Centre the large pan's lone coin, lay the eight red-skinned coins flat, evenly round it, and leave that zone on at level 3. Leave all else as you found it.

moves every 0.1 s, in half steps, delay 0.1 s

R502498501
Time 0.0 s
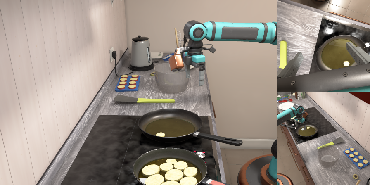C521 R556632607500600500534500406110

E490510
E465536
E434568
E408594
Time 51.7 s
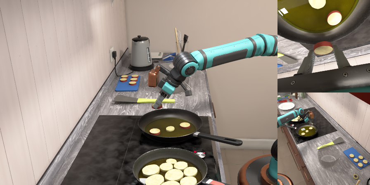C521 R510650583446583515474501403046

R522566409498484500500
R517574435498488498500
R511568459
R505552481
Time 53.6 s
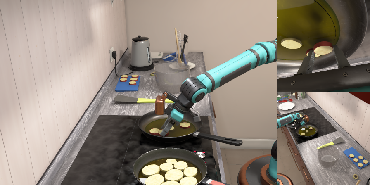C521 R515673563445583508485500401046

R502520500
R502512500
R502506502
hold
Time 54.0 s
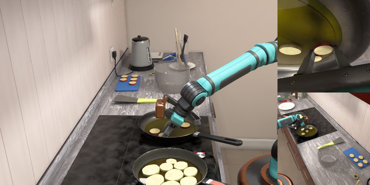C521 R515676563445583508485500401046

hold
hold
R500502502500500500510
hold
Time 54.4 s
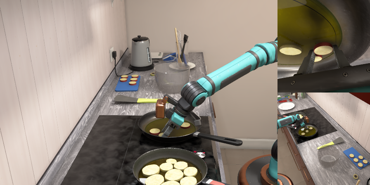C521 R515676563445583508485500401056

hold
hold
hold
hold
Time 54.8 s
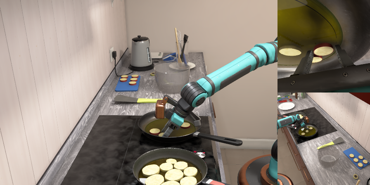C521 R515677563445583508485500401056

R502484502
R503468504
R500440512
R496418525500502500500
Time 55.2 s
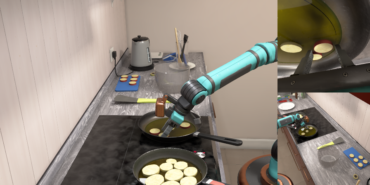C521 R515672563445583508485500401056

R487404550500504500500
R483404573500506500500
R477418595500508500500
R474432608500510502500
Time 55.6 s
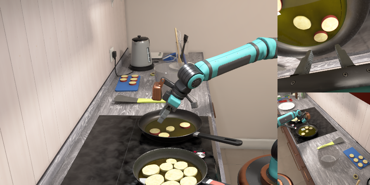C521 R512655575446583510482500402056

R471450617500512502500
R469462622500512502504
R470472625500512502500
R471480626500512500500
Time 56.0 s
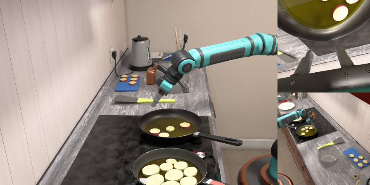C521 R507648594446583513476500403060

R469488628502514501500
R469492627502514501500
R469496626502514501500
R470496628501514502500
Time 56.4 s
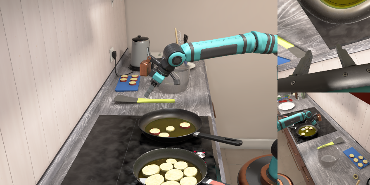C521 R501647617447583518468500405060

R468498628501514502500
R468496627501514502500
R470496626503516501500
R470498625503516501500
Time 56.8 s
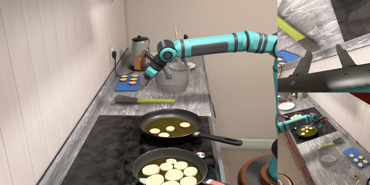C521 R495647640448583522460499408060

R472496627503516501500
R470496626501514502500
R470498626501514502500
R470496625501516502500
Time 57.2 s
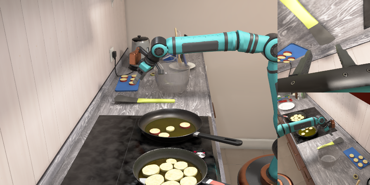C521 R489646664450582527452499413060

R471496627503516501500
R471496627503516501500
R471496625503514501500
R470496624501514502500
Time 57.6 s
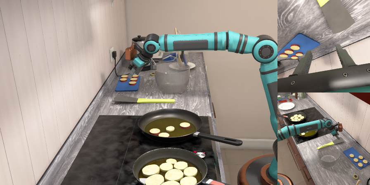C521 R482647690453582533442500418060

R470496624501514502500
R471498626501514502500
R471502626501512502500
R469506625501512502500
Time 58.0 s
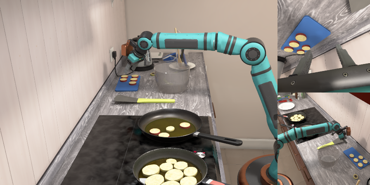C521 R477647710455582536437500423060

R471510624503512500500
R471516623503512500500
R472526622503512500500
R472538616501510501500
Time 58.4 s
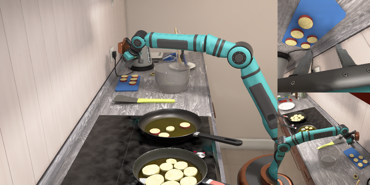C521 R471650733458582540431500428060

R474554606501510501500
R480566591501508501500
R487572565501506501500
R493568540
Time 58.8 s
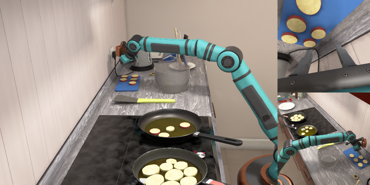C521 R466660752460582542427500432060

R498552517
R500532506
R503514500
hold
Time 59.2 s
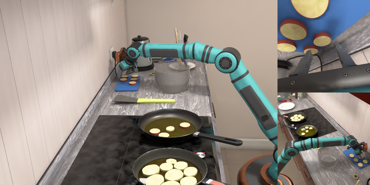C521 R465670756460581543426500432060

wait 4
R503496497
hold
hold
R503496497
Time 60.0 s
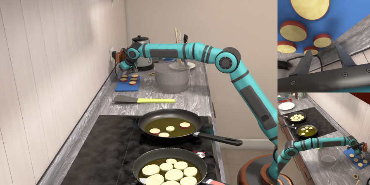C521 R465670755460581543426500432060

hold
hold
R501504499
R501512499
R501520499
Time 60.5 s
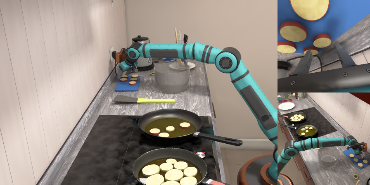C521 R465671755460581543426500432060

R501522499
R503518500
R503510500
R504502498
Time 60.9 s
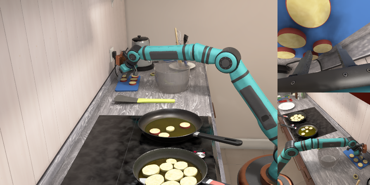C521 R465675755460581543427500432060

hold
hold
R501498499500500500497
R501498499500500500496
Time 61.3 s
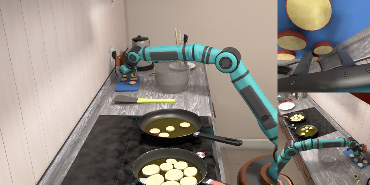C521 R465676755460581543426500432060

hold
R503496500500500500497
hold
R503496500500500500497
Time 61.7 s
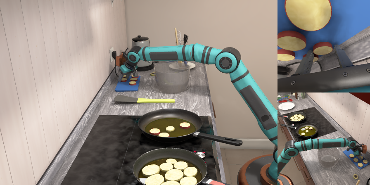C521 R465676755461581543426500432053

hold
R503494497500500500497
hold
R503496500500500500497
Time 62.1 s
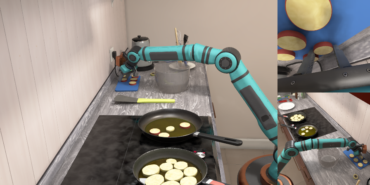C521 R465676755461581543426500432048

R503496500
hold
hold
hold
R503482497
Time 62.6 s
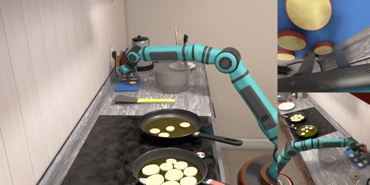C521 R465676755461582543426500432046

R504466496
R506436484500498500500
R509412470500494500500
R516400444500488500500
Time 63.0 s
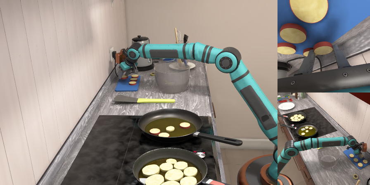C521 R466667753460582542427500431046

R522402422500482500500
R528418398500476500500
R530434383500472500500
R531452374500468500500
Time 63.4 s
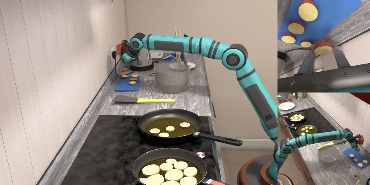C521 R469653739456582537436500424046

R534464373500466500500
R534474369498466501500
R536482367498464501500
R536488365497462499500
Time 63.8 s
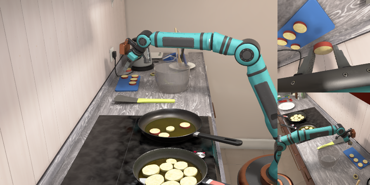C521 R475647713448581526455500410046

R535492364499462498500
R534496364499460498500
R535498365500460500500
R536498363498458501500
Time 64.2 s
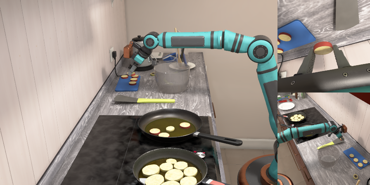C521 R480646691444582515476501403046

R536496363498458500500
R536496363498458498500
R535496363500458498500
R536498363500458498500
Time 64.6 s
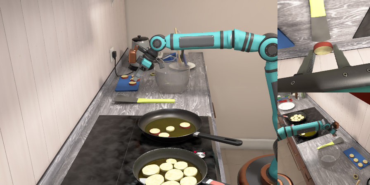C521 R487646663443582498505501400046

R536498364498458500500
R538498363498460500500
R537498364498460500500
R536502363499462498500
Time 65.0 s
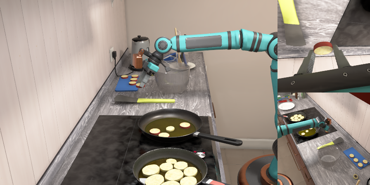C521 R493646642445582485527501404046

R536504365499462497500
R536510364499464497500
R536516365500464500500
R535526367500468500500
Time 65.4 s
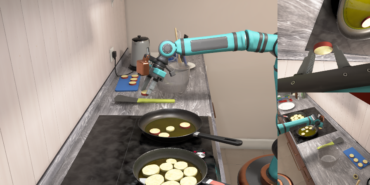C521 R499648617451583473548500412046

R535536372498470499500
R531552384498472499500
R527568398498476499500
R520576424500482500500
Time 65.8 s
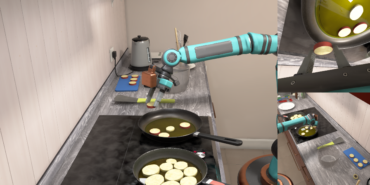C521 R505657593457583464565501424046

R513574451500490500500
R509556475
R505538491
R504518498
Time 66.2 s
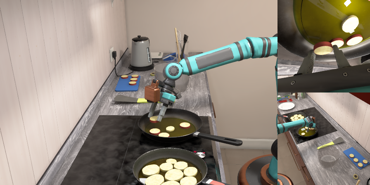C521 R507668586459583462568501427046

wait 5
R501498501
hold
hold
hold
R503508500
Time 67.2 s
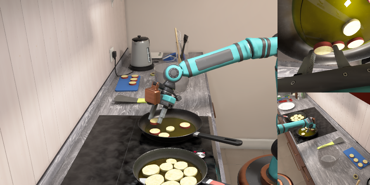C521 R507670586459583462568500427046

R503518500
R503526500
R503526500
R503520500
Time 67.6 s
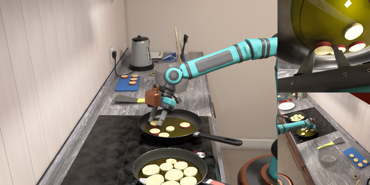C521 R507674586459583462568500427046

R501514501
hold
hold
R501502499
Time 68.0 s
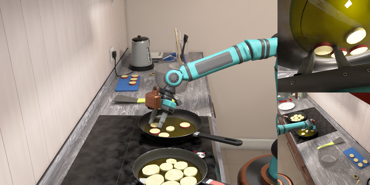C521 R507676587459583462568500427046

hold
hold
R501502499500498500510
hold
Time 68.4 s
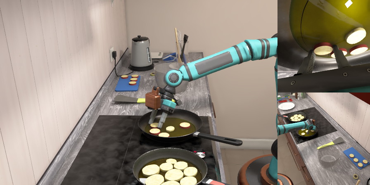C521 R507676587459583462568501427050

hold
hold
hold
hold
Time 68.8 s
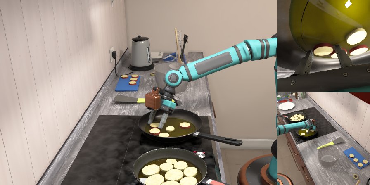C521 R507676586459583462569500428056

R501486501
R500468503500502500500
R497438511
R494414524500504500500
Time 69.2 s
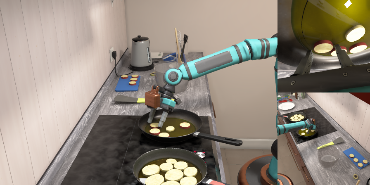C521 R507673587459583462568500427056

R486402550500510500500
R477404572500516500500
R470418594500520500500
R465432607499522502500
